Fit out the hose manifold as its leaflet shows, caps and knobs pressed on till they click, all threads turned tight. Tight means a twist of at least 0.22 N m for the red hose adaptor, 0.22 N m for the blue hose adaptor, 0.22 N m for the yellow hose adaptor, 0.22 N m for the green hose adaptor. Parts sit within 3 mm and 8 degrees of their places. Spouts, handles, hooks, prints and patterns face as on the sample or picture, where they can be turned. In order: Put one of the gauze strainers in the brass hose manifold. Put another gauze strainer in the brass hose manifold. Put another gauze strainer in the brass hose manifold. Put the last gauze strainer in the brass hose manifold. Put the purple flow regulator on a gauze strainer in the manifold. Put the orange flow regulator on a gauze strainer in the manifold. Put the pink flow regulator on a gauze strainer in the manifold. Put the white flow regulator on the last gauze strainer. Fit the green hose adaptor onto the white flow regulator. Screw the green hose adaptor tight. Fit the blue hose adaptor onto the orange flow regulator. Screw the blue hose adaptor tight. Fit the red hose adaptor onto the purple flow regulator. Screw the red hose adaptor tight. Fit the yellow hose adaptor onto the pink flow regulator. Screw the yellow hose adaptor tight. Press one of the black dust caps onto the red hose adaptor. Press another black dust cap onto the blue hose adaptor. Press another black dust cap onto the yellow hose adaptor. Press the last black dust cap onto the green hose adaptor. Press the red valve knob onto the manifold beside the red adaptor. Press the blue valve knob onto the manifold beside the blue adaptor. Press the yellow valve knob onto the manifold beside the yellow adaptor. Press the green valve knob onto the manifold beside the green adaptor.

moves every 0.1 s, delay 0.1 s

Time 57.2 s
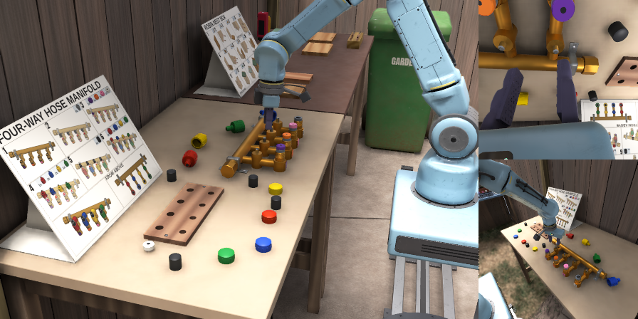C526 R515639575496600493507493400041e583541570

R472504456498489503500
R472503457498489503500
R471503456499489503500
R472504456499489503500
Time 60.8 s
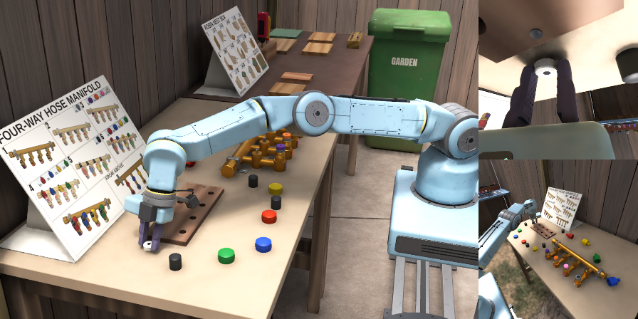C526 R452666478484596475585500447023e534608523

R500501500500500500491
R500500500
hold
hold
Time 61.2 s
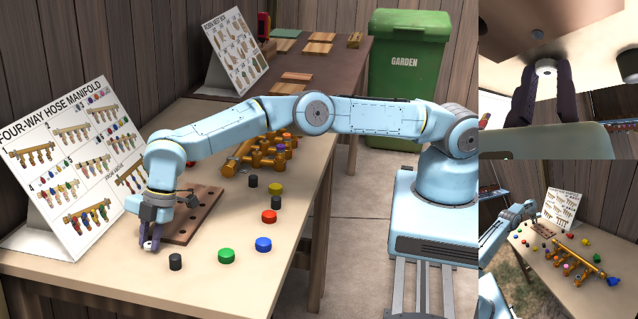C526 R452666478484596475585500447022e534608524

hold
R503493501
R505483502500501500500
R505469506500505499500
R505460510501509498500
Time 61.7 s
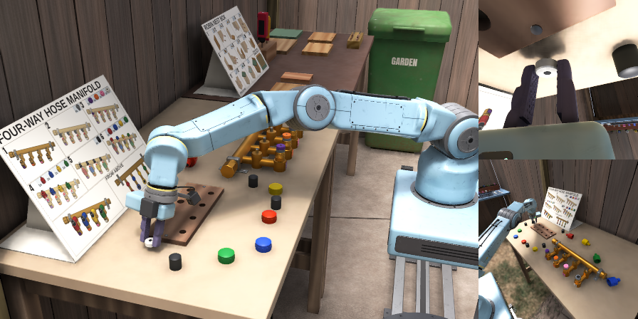C526 R453662479484596475584500446022e535604525

R510460520501511498500
R517465530501512499500
R522473538501512499500
R525479541501512498500e522452532
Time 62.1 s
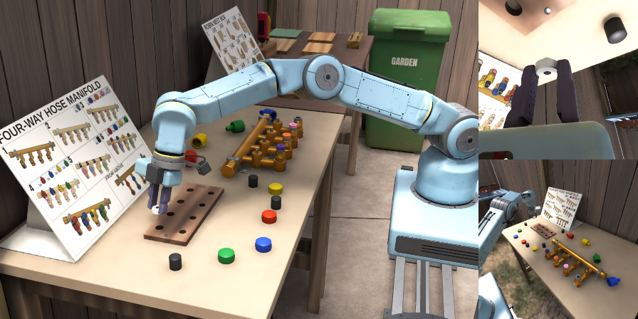C526 R457646488482596479575499433022e540586531

R526485543501512498500
R527488544501511499500
R528491544501510499500
R528493546501510499500
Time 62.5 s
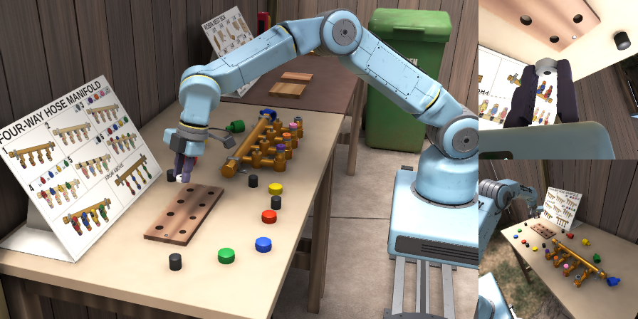C526 R469639506481597484561499421022e550566544

R528495546501510499500
R528496546500510499500
R528497546500509499500
R527498546501509499500
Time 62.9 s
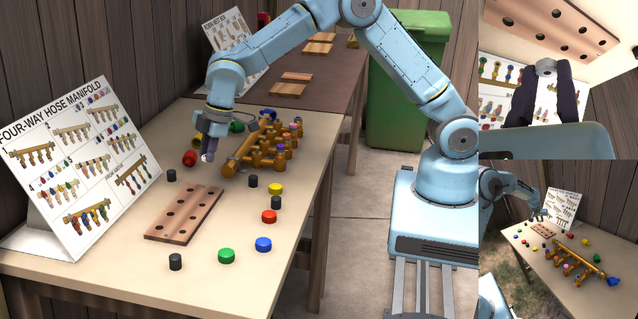C526 R481636526479597488548499412022e562553554

R528498546501509500500
R528499546501510500500
R528499545500510500500
R528498546500509500500
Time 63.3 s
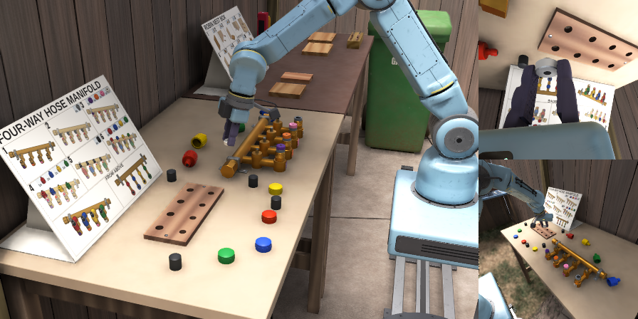C526 R493636547478597492535500406022e573545561

R528498547501509500500
R528498546501509500500
R528499545500509500500
R528499546500510500500
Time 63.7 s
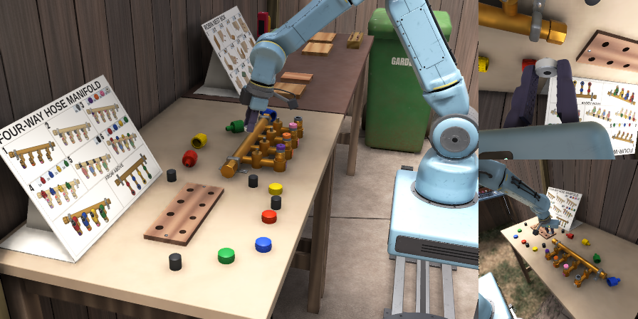C526 R503635564477597495523501403022e584540567

R528499547500510500500
R528499547501510501500
R528500546501510501500
R528501546500510501500
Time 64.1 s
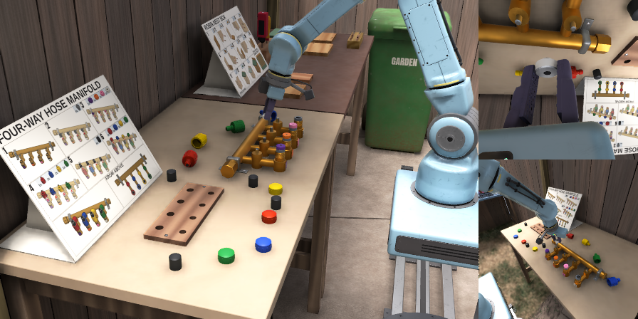C526 R517635587475597499507501400022e593537572

R528503546500510501500
R528504546500510501500
R528507546500511501500
R527510545500511501500
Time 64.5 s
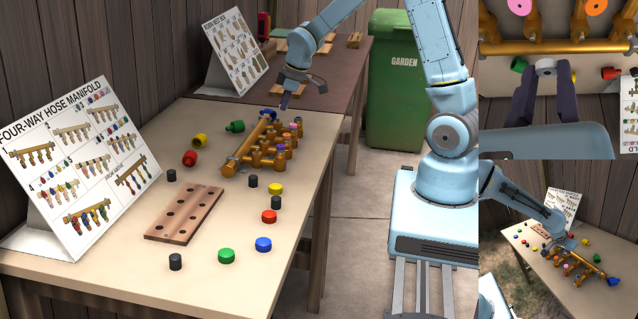C526 R529636607474596503491501400022e599536577

R525516542500511501500
R522520536500511501500
R513520523500509501500
R506516510501505501500
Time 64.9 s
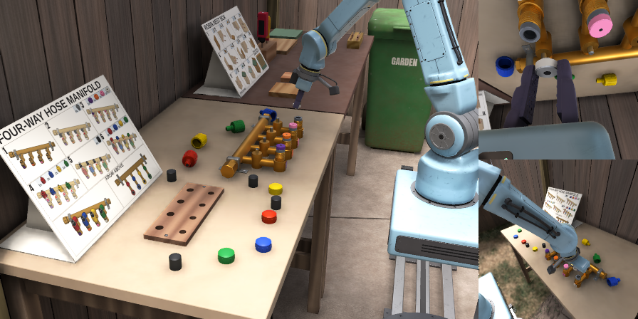C526 R540642626473596507475500403022e601538585

R502510503
R501503500500501500500
R500500500
hold
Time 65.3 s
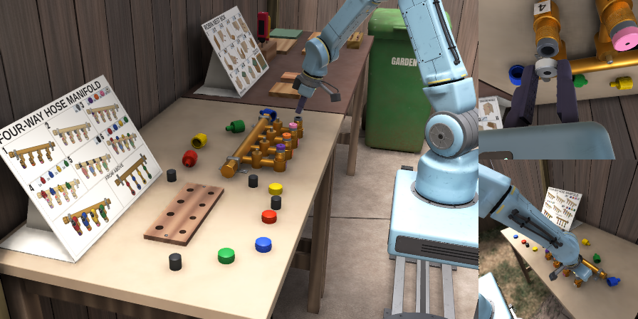C526 R541647628472596509470500405022e599540588

R499501500
R498505500
R498510500
R499511500
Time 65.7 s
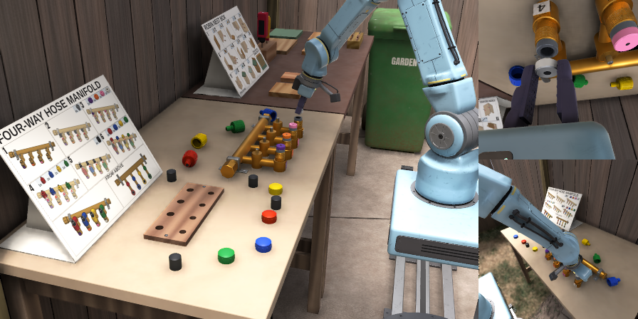C526 R541648628472596509470500405022e599540589

R500510500
R500506500
hold
hold
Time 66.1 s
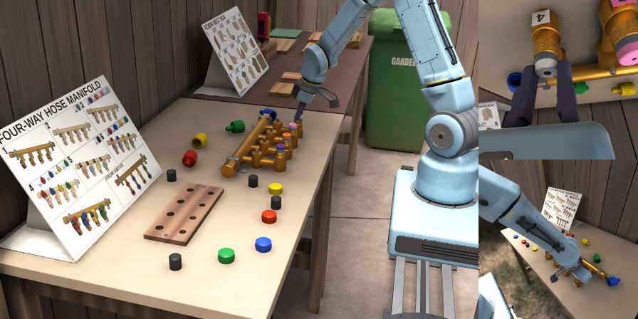C526 R541652628472596509470500405022e597542591

R500500500500500500518
hold
hold
hold
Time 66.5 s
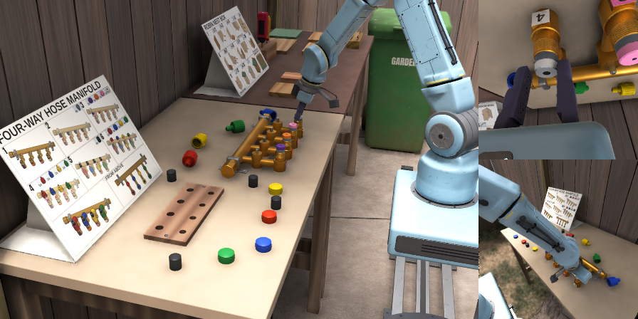C526 R541652628472596509470500405036e597542591

R500499500
R499494498
R497488496501498499500
R489485497503493492500
